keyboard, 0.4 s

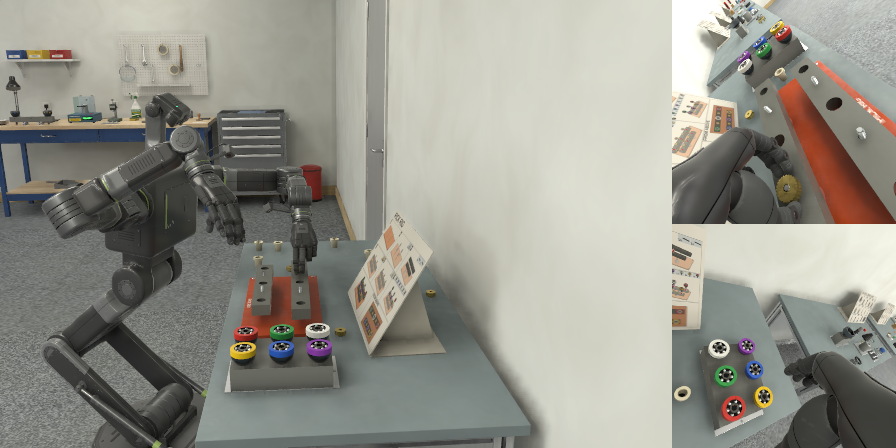R -257 385 1346, 0 100 1, 72 0 -70, 96, tips 15 -12 123, 21 106 124, 4 106 125, -13 107 122, -28 104 102. L -117 615 1764, -1 100 1, -13 -1 99, 33, tips 14 -23 124, 24 -70 125, 7 -71 125, -10 -41 61, -22 -40 55. Base. Camera 706, 0 26 97, 100 1 0

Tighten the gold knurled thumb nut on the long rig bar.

L> d1 r1 q29 x15 thumb -1 -7 0 index 0 5 0 middle -1 6 1 ring 0 1 3 little 0 1 4
